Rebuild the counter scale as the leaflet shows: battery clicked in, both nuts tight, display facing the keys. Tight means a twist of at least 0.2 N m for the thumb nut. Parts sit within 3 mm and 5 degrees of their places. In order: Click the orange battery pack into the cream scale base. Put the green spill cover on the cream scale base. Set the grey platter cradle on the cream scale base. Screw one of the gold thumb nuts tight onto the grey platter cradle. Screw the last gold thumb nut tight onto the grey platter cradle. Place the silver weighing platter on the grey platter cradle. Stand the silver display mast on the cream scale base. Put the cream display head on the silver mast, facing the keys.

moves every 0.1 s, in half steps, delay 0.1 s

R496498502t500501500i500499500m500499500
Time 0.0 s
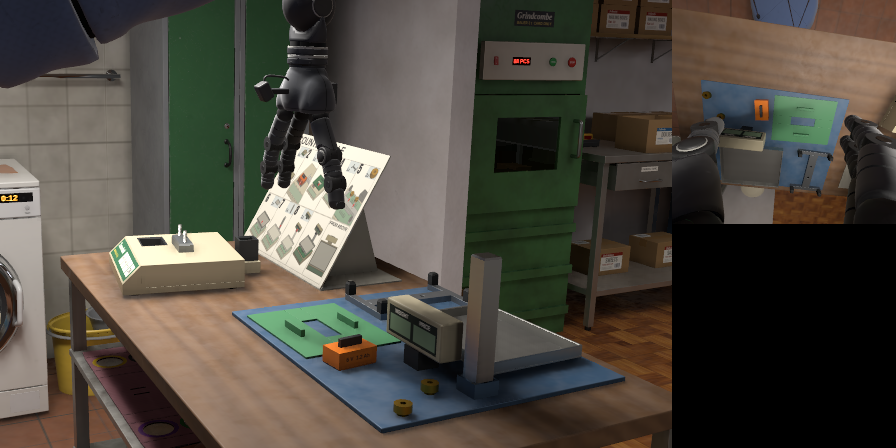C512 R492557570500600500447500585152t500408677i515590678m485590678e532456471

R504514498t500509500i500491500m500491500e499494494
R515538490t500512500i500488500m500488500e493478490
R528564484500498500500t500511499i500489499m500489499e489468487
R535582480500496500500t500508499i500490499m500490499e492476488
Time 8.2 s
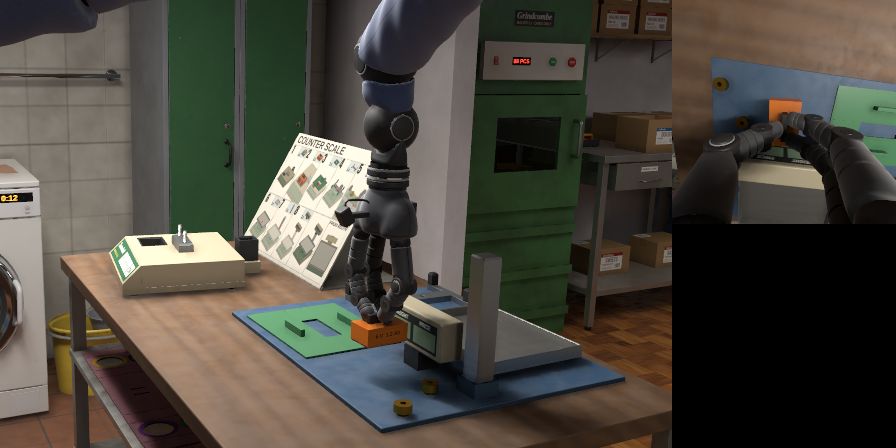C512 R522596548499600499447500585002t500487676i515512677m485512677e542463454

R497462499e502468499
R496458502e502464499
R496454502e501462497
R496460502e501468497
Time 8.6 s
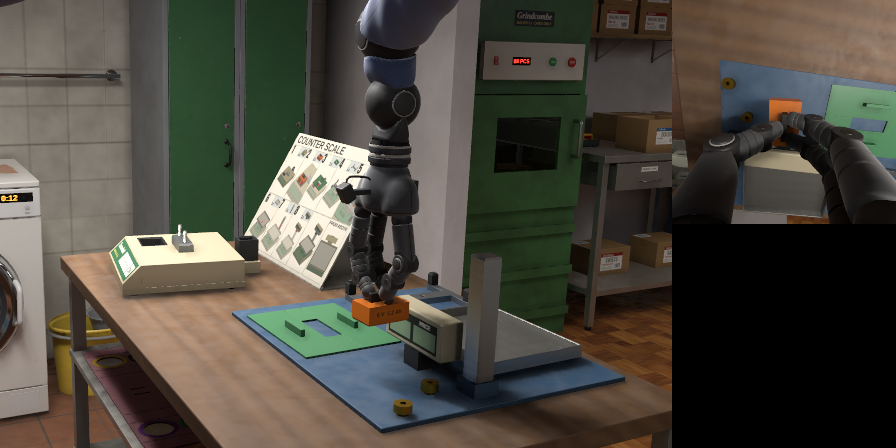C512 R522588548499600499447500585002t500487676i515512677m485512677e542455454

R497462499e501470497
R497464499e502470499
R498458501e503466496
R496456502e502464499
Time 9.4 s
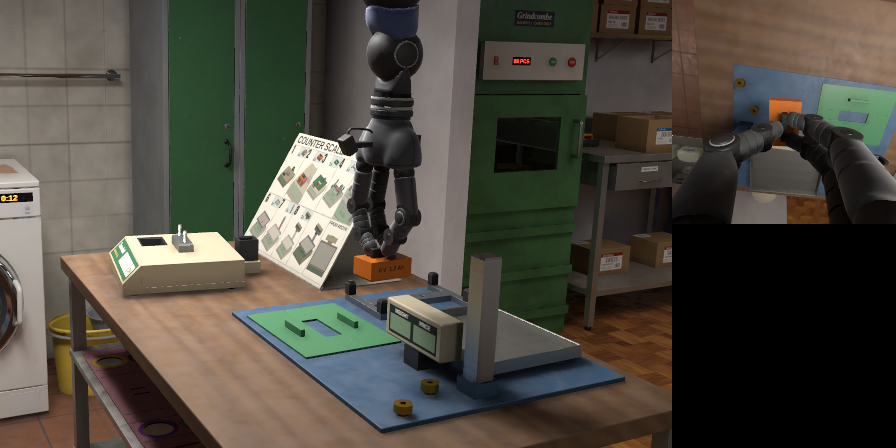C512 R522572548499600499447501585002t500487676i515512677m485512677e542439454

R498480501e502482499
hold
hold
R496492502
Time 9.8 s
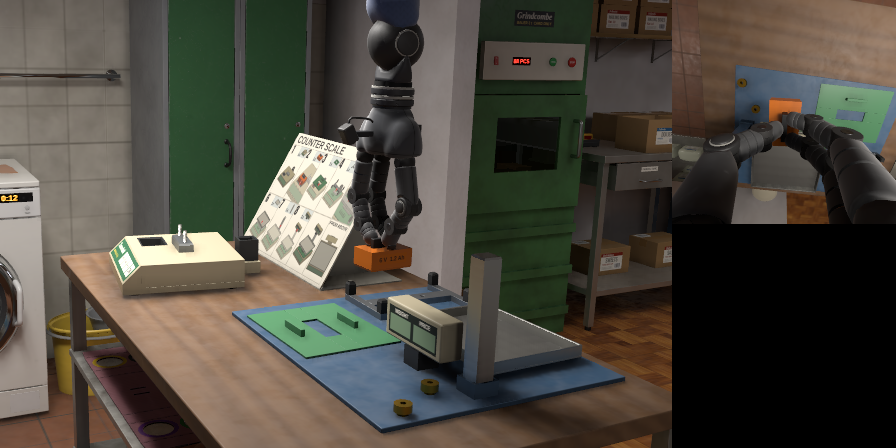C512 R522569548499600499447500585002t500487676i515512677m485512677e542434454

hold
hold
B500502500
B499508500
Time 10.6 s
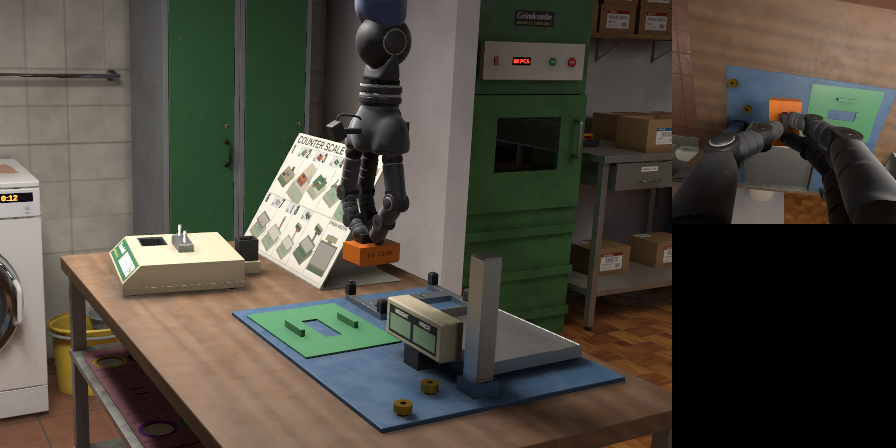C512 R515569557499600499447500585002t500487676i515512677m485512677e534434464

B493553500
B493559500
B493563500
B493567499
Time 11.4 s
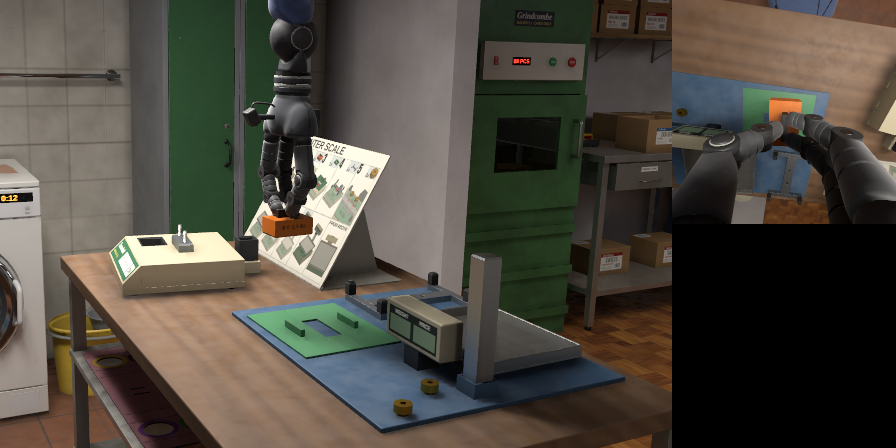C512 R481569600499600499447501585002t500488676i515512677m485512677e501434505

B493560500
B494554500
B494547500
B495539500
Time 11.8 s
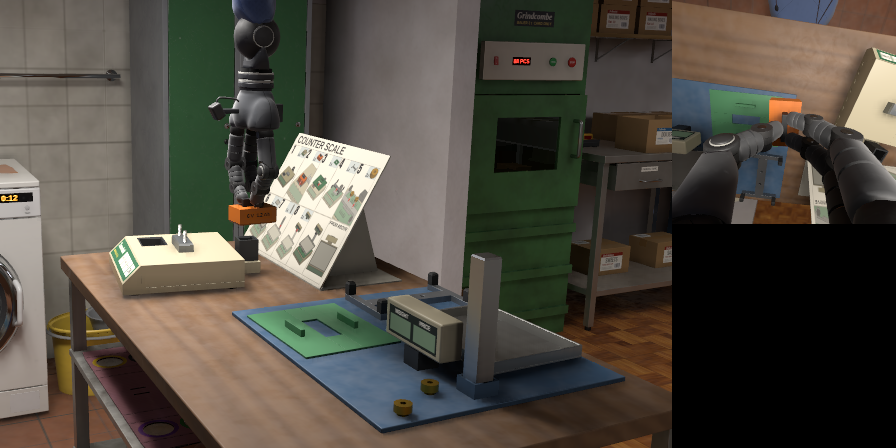C512 R468569616499600499447501585002t500488676i515512677m485512677e489434519

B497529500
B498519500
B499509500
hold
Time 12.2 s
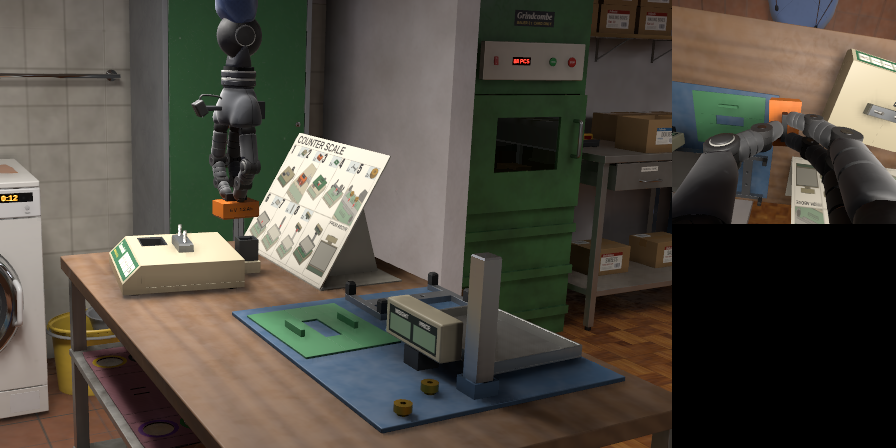C512 R461569625499600499447501585002t500488676i515512677m485512677e481434529

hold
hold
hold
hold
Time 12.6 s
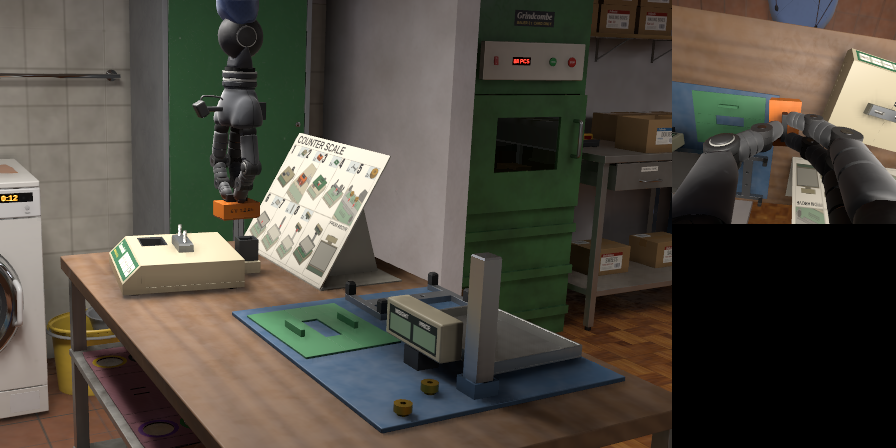C512 R461569624499600499447500585002t500488676i515512677m485512677e481434530

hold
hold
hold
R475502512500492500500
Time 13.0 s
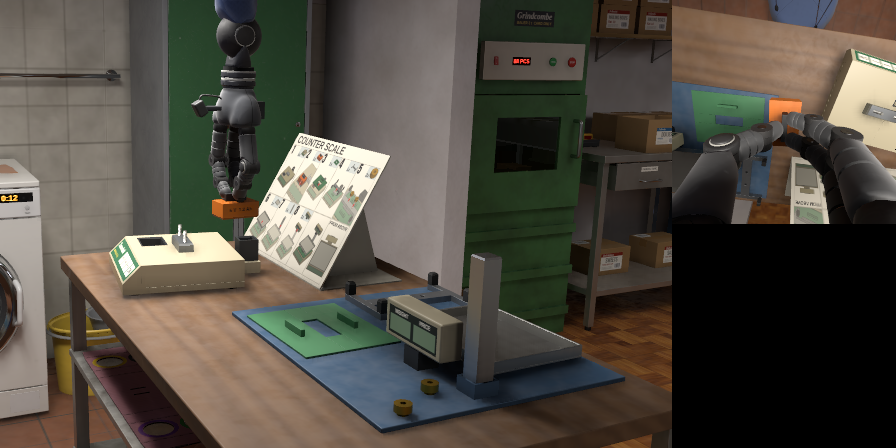C512 R461569625499600499447501585002t500488676i515512677m485512677e481434530

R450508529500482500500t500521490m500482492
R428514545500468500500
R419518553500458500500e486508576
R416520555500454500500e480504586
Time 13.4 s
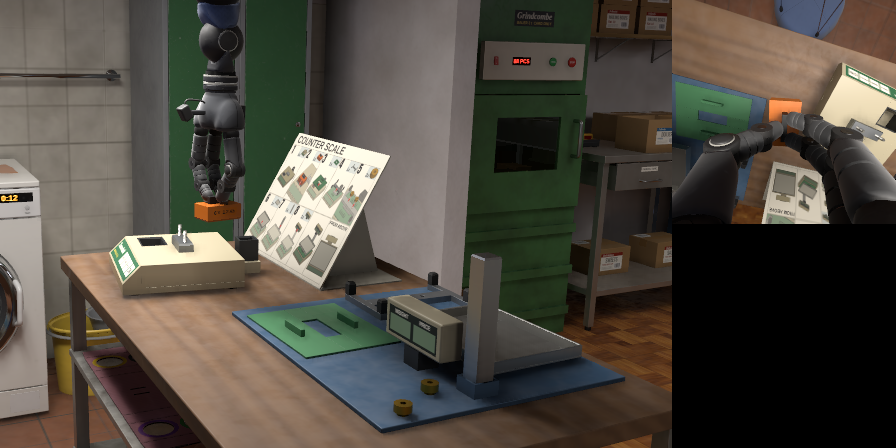C512 R448572633499600499430500571002t500487676i515512677m485512677e479436543

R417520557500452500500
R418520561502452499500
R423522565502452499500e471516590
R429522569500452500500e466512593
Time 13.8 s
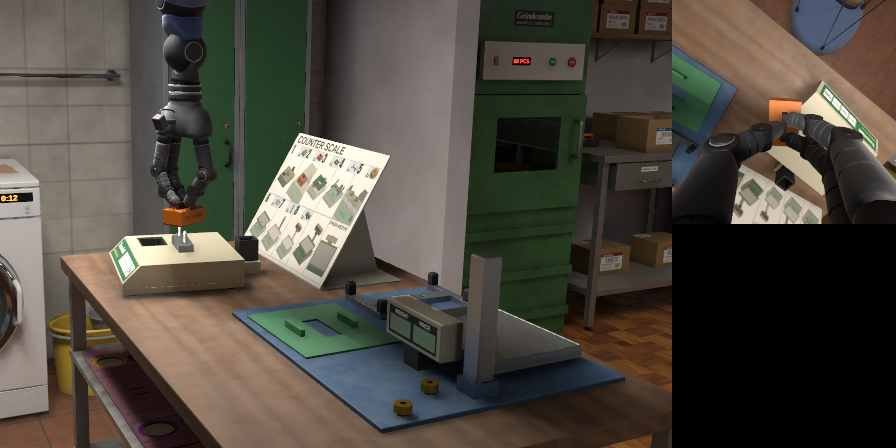C512 R431578646500600499409501542002t500487676i515512677m485512677e473437563

R432520574501452502500e462512590
R436520579501454502500e459512588
R445520583500454500500
R457522588502452499500
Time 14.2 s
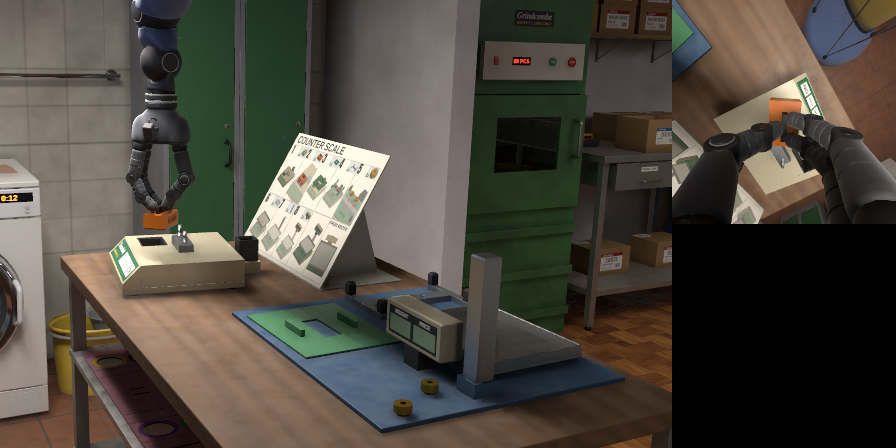C512 R418583663500600498400500508002t500487676i515512677m485512677e463440584

R466522593503452501500
R472522592503454501500e444514581
R474522587502458499500
R477522574502468499500
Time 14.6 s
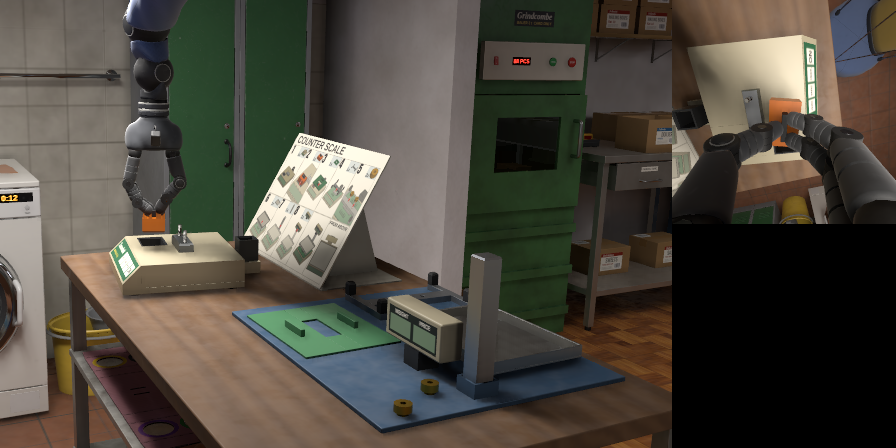C512 R413588680500600498403500478002t500487676i515512677m485512677e455442597

R481522556502482499500
R490518534502492499500
R495512516
R497504504
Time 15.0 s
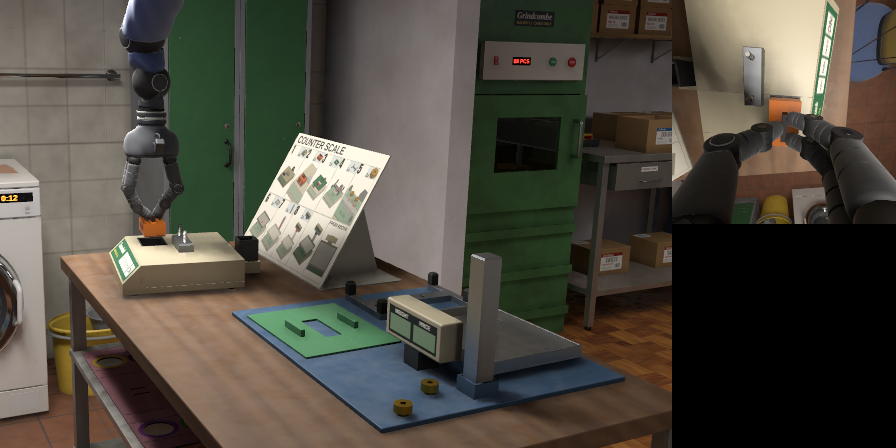C512 R410593691500600498406499465002t500487676i515512677m485512677e446446608

R498500501
hold
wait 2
R497500499
R497504499
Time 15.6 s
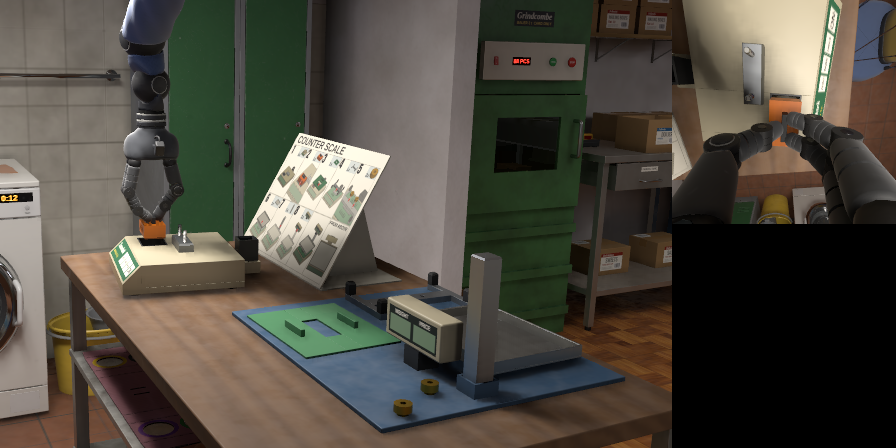C512 R409594691500600499406500466002t500487676i515512677m485512677e446447609

R497506499503500501500
R497508499
R497508499
R497508499
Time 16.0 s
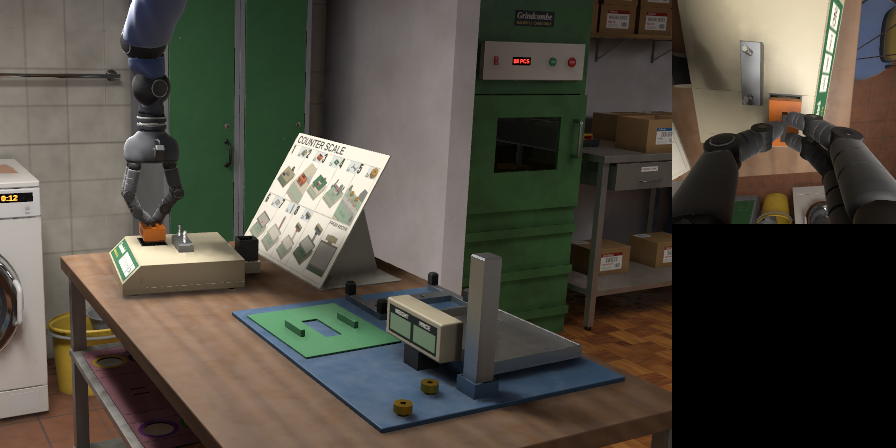C512 R409597691500600500406500466002t500487676i515512677m485512677e447449608

R497506499
R497508499
R497508499
R497508499
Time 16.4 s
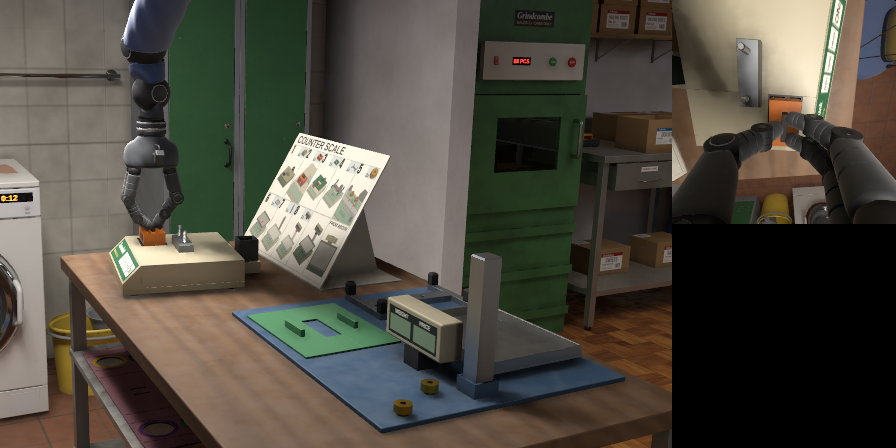C512 R409599691500600500406500466002t500487676i515512677m485512677e447451609

R497506499
R497508499
R497508499
R497508499e493508508
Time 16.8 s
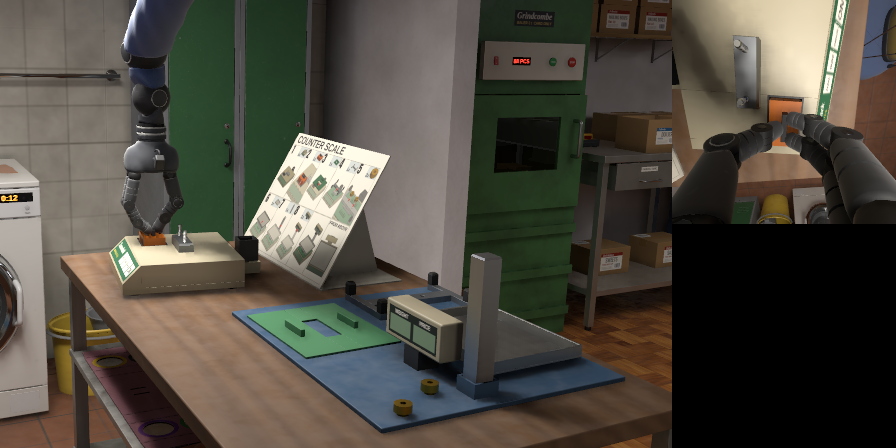C512 R409601691500600500406500466002t500487676i515512677m485512677e447453609

R498508501
R498508501
R497506499
R497506499
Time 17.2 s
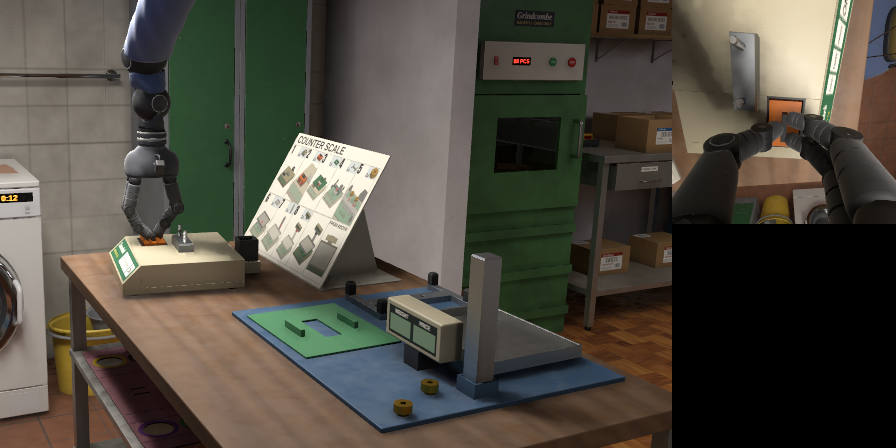C512 R409604691500600500406500466002t500487676i515512677m485512677e446454610

R497508499
R497508499
R498504501
R497504499
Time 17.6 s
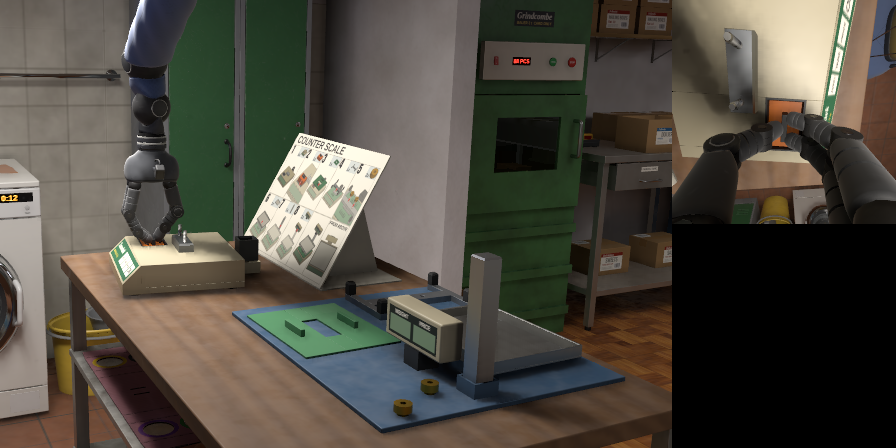C512 R409606691500600500406500466002t500487676i515512677m485512677e446455610

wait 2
Rt500516493i500486494m500486494
R497500499t500505498i500495498m500495498
R497496499t500499500i500501500m500501500
R498492501t500498500i500502500m500502500
R498484501
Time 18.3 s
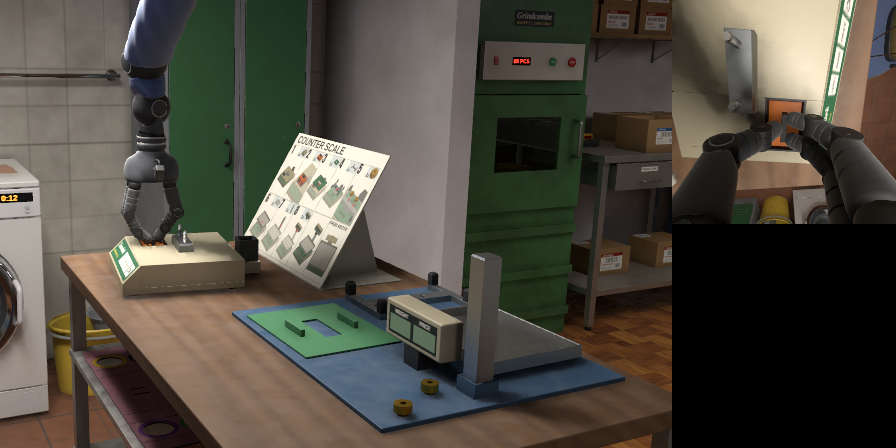C512 R409606691500600500406500466005t500485677i515513678m485513678e446455610

R497478499
R497480499
Rt500499500i500501500m500501500
R497496499
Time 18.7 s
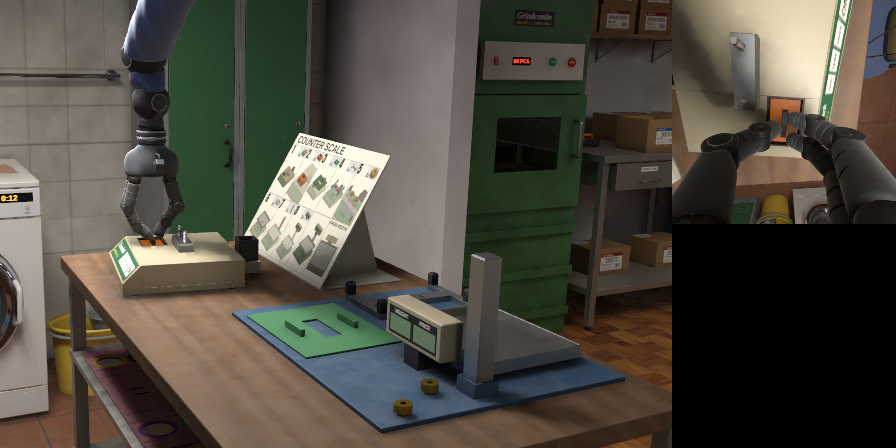C512 R409602691500600500406500466006t500485676i515514677m485514677e446453609

Rt500498500
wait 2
Rt500504500i500497500m500497500
Ri500496500m500496500
R497500499t500504500
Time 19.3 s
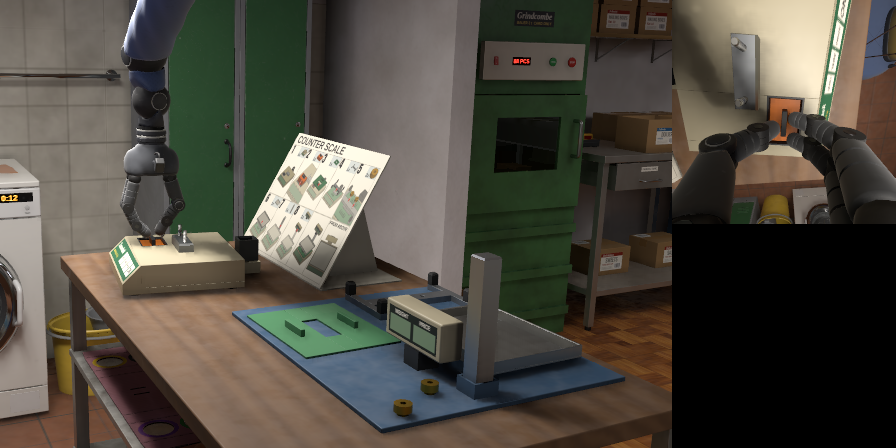C512 R409602691500600500406500466008t500484676i515514678m485514678e446453609

R497502499t500504500i500496500m500496500
R497504499t500504500i500496500m500496500
R497504499t500504500i500496500m500496500
R497506499t500503499i500498499m500498499
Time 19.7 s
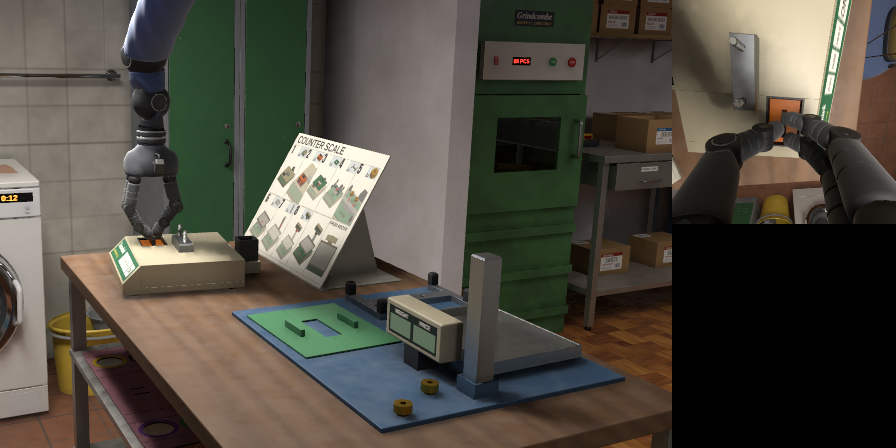C512 R409603691500600500406500466000t500490676i515509678m485509678e446454609

R497506499t500505498i500497499m500497499
R500510500t500504498m500498499
R500512500
R497512499
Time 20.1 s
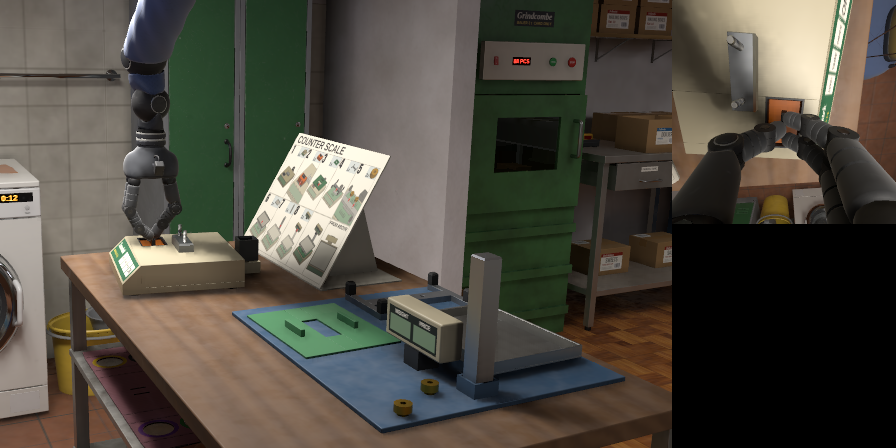C512 R409604691500600500406500466000t500492676i515508677m485508677e446455610

R497510499
R498510501
R498510501
R499510498
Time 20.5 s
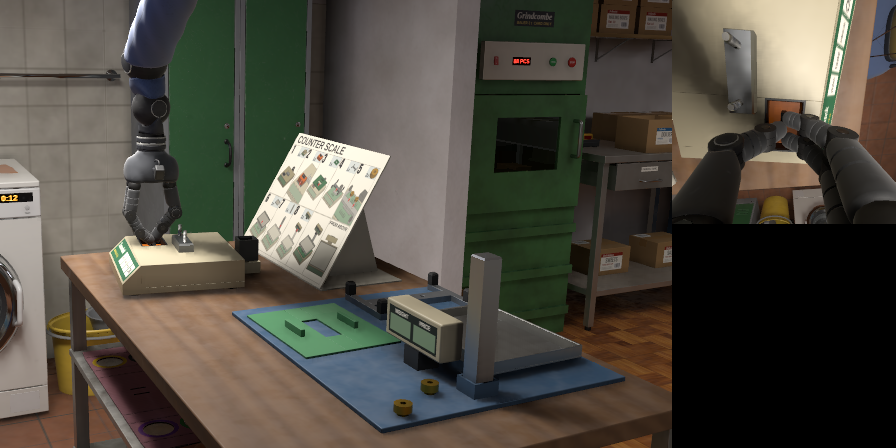C512 R409606691500600500406500466000t500492675i515507677m485508677e446456610

R499510498
hold
hold
R500506500t500496501i500504501m500504501
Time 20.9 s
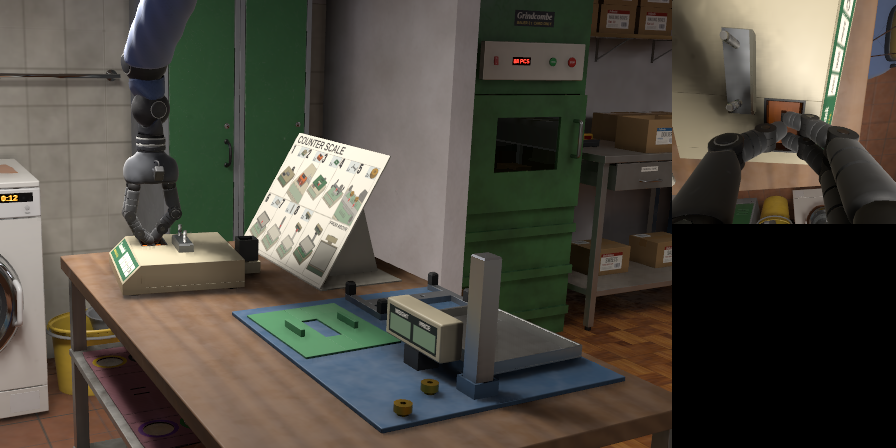C512 R409606691500600500406500466000t500493675i515508677m485508677e446457610

R500502500t500472505i500521504m500526504
R500492500t500453505i500552503m500546504e494490505
R497478499t500450502i500556500m500551501e496482502
R496472500t500448501i500557498m500552500
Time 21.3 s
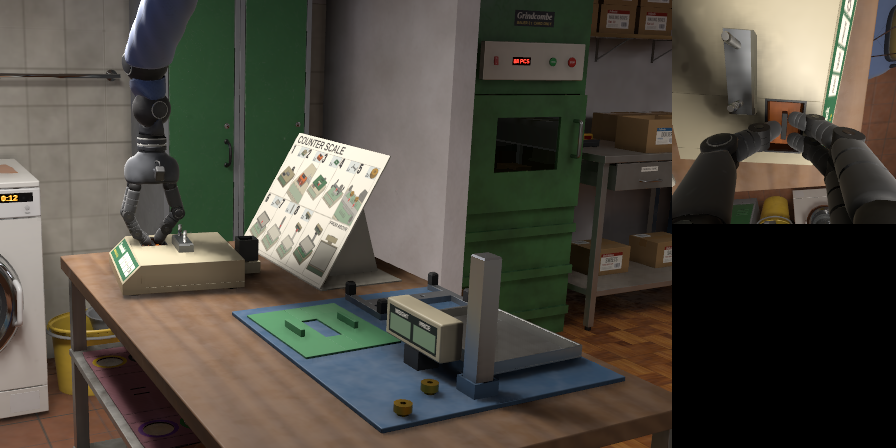C512 R410604691500600500406500466035t500472678i515530680m485530680e446453610

R496466497t500467496i500530496m500532496
R507446492t500487497i500508498m500512497
R519440479i500499500
R540444455498498501500t500501500m500499500
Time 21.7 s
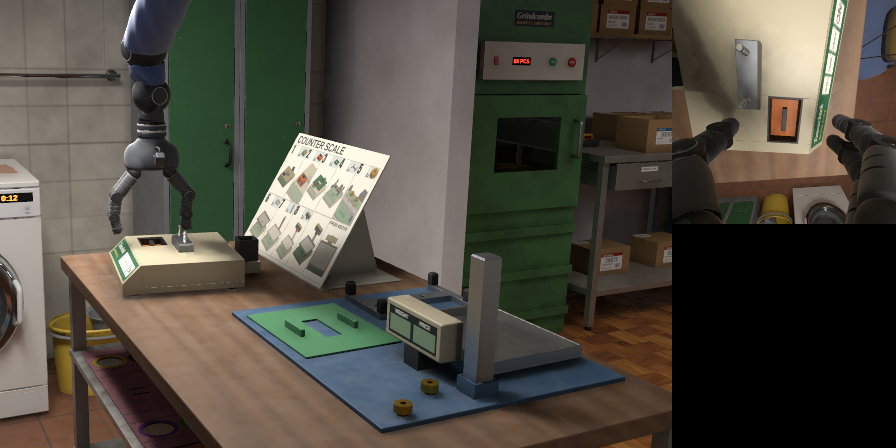C512 R411596690500600500406500466122t500427677i515573678m485572678e449447606

R559454435498496501500e543456438
R573468426500496500500
R575480422500496500500
R576490420498496501500
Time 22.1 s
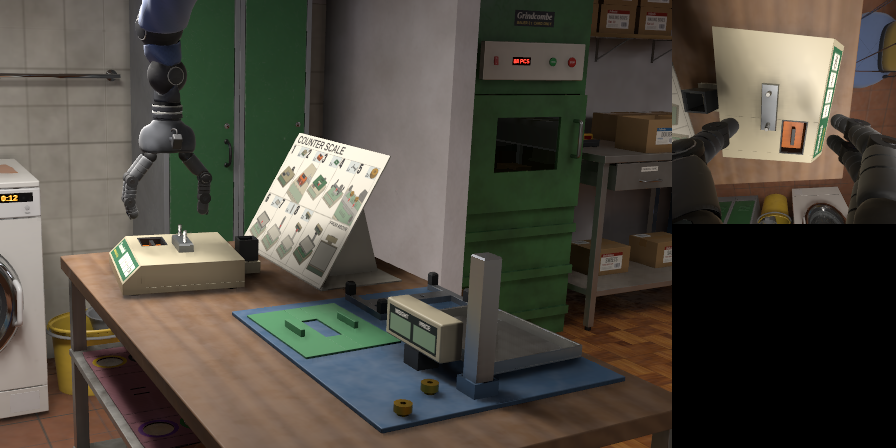C512 R422588678500600500407500464120t500428677i515571678m485571678e456439595

R575494422498496501500e540482429
R574496423497496499500
R574496421497496499500
R575496422500496500500e548510407
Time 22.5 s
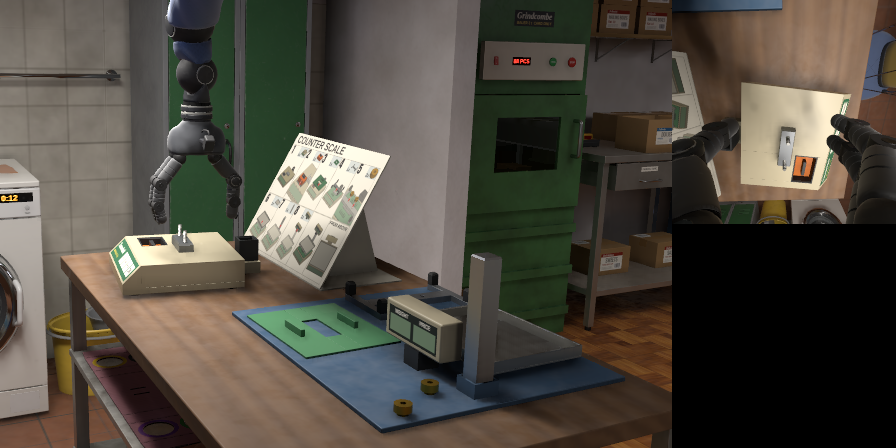C512 R441587659500600499408500460120t500428677i515571678m485571678e468434574

R577498421500496500500e548522403
R576500420500496500500e540518409
R574498421497496499500e537524408
R574496423499496498500e534526403
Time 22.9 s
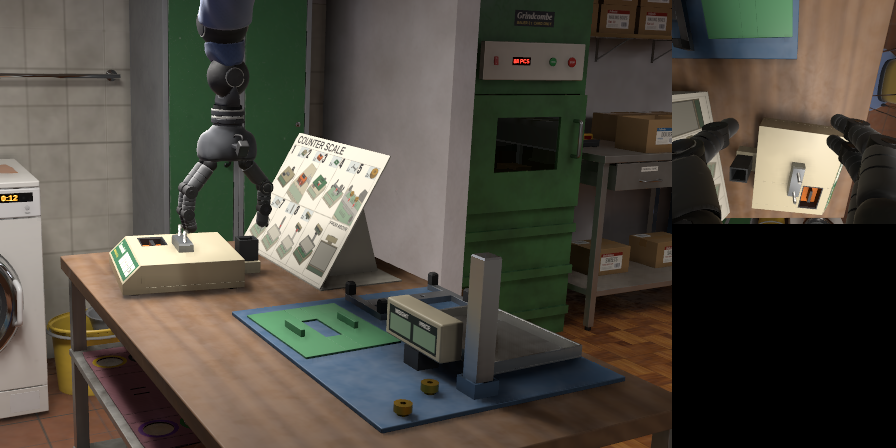C512 R458587642500600500410500457120t500428677i515571678m485571678e477438552

R574500421
R575496422500496500500e523520406
R575496422e521532407
R575504422497496499500
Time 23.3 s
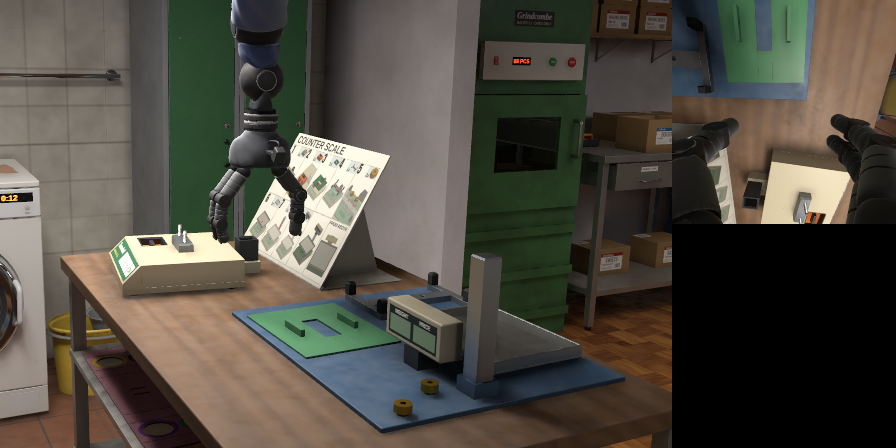C512 R475587625499600500411499455120t500428677i515571678m485571678e482442531

R575510422499496498500
R573522426499496498500e512542420
R567536429499496498500e511556428
R557556436e507552452
